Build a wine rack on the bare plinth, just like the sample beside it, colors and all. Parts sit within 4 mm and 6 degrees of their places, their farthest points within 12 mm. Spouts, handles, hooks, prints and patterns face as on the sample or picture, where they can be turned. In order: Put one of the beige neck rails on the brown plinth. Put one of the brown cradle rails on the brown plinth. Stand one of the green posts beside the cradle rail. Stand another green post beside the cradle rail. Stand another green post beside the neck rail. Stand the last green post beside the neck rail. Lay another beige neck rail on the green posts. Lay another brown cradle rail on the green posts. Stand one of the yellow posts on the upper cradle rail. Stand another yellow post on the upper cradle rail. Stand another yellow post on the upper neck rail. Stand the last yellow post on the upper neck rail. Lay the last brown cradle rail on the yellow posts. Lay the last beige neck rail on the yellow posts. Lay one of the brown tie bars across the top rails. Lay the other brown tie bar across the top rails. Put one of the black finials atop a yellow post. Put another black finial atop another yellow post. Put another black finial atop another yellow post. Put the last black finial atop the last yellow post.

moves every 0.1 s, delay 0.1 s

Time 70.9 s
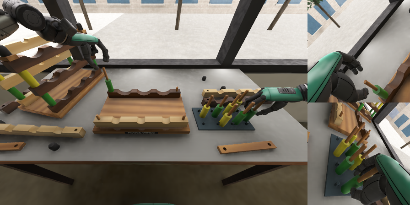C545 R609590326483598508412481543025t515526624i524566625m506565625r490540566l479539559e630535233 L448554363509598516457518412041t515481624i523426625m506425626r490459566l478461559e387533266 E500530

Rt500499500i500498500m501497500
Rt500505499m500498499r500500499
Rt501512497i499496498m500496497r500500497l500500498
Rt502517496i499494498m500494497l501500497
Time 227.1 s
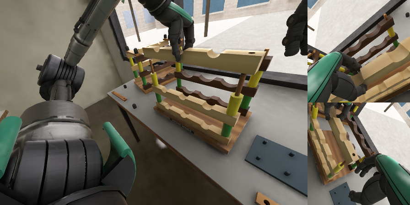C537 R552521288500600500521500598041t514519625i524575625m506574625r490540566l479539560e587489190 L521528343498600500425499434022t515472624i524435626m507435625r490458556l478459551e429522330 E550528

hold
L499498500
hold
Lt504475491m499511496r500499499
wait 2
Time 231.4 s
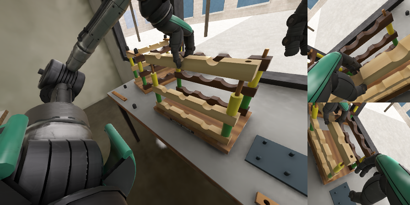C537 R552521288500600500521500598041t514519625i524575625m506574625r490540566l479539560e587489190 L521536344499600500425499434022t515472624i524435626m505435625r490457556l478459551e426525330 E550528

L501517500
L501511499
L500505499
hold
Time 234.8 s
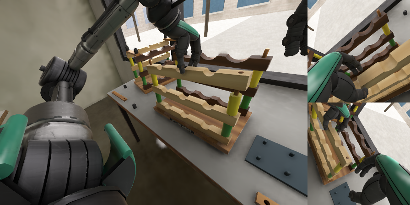C537 R552521288501600500521500598041t514519625i524575625m506574625r490540566l479539560e587489190 L526536339498600500425499434040t515480625i524426626m506426626r490460566l479461559e430522331 E550528

L536488480e531474504
L537496484500500499500
L528505489
L517512494
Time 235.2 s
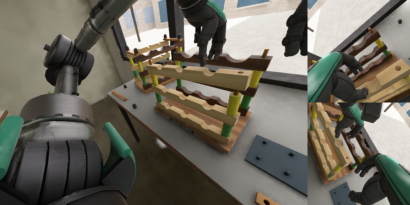C537 R552521288500600499521500598041t514519625i524575625m506574625r490540566l479539560e587489190 L539531331498600500425499434040t515480625i524426626m506426626r490460566l479461559e442512332 E550528

L507516498
L502517499
L501515499
L501513498
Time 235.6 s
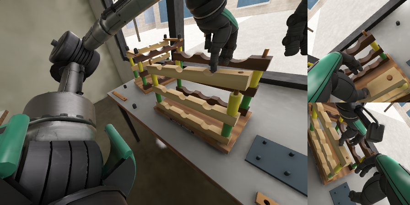C537 R552520288501600500521500598041t514519625i524575625m506574625r490540566l479539560e587489190 L544536330499600501425500434039t514480624i524426626m506426626r490460566l479461560e445512333 E550528

L502514498t502501500
L502513499t504501500
L501511500
Lt506501501
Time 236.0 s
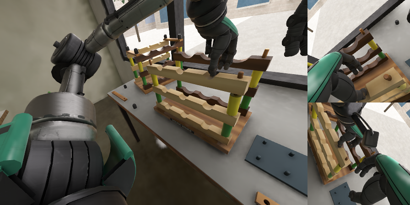C537 R552521288501600500521500598041t514519625i524575625m506574625r490540566l479539560e587489190 L544539329499600500425500434040t511480624i524426626m506426626r490460566l479461560e446513334 E550528

Lt507501501
Lt508501502
L501509500
L501512499t509500501
L502515498t509500501
L502519498t510500501
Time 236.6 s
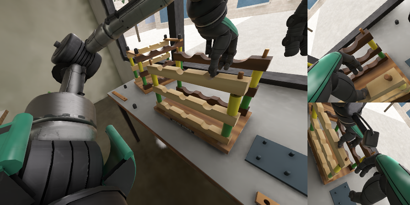C537 R552521288501600500521500598041t514519625i524575625m506574625r490540566l479539560e587489191 L545539329499600500425499434040t512481624i524426626m506426626r490460566l479461560e446513334 E550528

L503521498t511501501
L502522499501499500500t513501501
Lt514501501
L502521500t515501502
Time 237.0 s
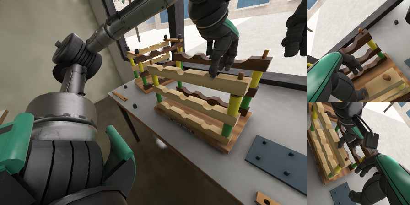C537 R552521288501600500521500598041t514519625i524575625m506574625r490540566l479539560e588489191 L545540329499600500425499434039t510480623i524426626m506426626r490460566l479461560e447513335 E550528

Lt516502502
Lt517502502
L502521500t518502502
Lt519502502
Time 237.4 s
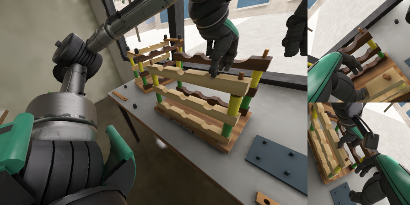C537 R552521288501600500521500598041t514519625i524575625m506574625r490540566l479539560e588489191 L545540329498600500425499434039t511480624i524426626m506426626r490460566l479461560e447513335 E550528

Lt520502501
hold
Lt519500500
hold
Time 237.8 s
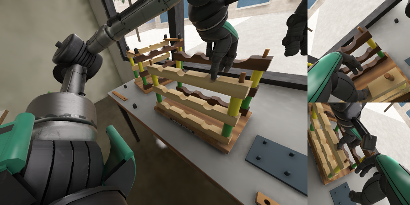C537 R552520288501600500521500598041t514519625i524575625m506574625r490540566l479539560e587489190 L545541329498600500425499434042t514482625i524426626m506426626r490460566l479461560e447513334 E550528

Lt518499500
Lt518498500
hold
L502514498t518498499m500499500
L501508499t518498499
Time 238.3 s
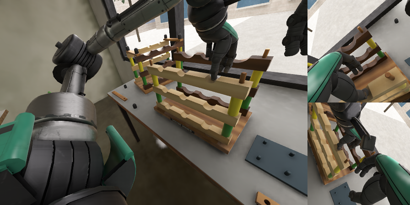C537 R552520288501600500521500598041t514519625i524575625m506574625r490540566l479539560e588489191 L545541329498600500425499434041t515482625i524426626m506426626r490460566l479461560e446514334 E550528

L501500499500500500500t517498499
L502494499
L500490499e498493497
L490487504
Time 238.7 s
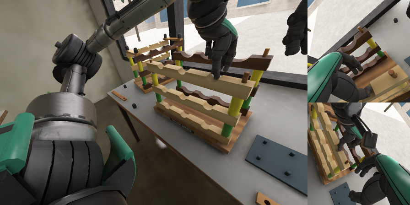C537 R552520288501600499521500598041t514519625i524575625m506574625r490540566l479539560e587489190 L544540329497600499424497435041t524481624i524426626m506425626r490460566l479461560e446513334 E550528

L478487511t503499500
L468492519501499499500t493500501
L463498524t488501501
L462500525t487501500
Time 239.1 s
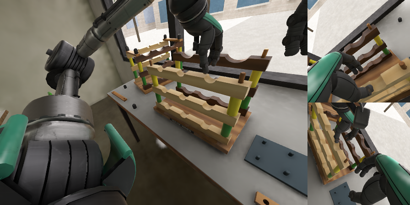C537 R552520288500600500521500598041t514519625i524575625m506574625r490540566l479539560e587489190 L535536335499600501425499434040t526480625i524426626m506425626r490460566l479461560e439516333 E550528

L464501522
L473507515500500500500
L484513509
L493519504
